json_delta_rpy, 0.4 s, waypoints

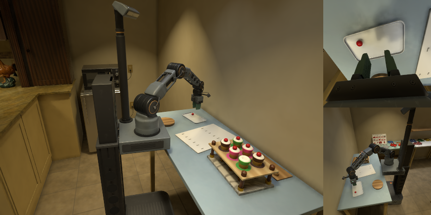R 515 350 963, 0 -1 -100, 22 -98 1, 35. Base. Camera -61 -987 1522, 19 91 -37, 98 -20 1

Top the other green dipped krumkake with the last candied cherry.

{"arm": {"position": {"x": -0.9, "y": 60.3, "z": -44.7}, "rotation": {"roll": 0.3, "pitch": -0.1, "yaw": 4.0}}}
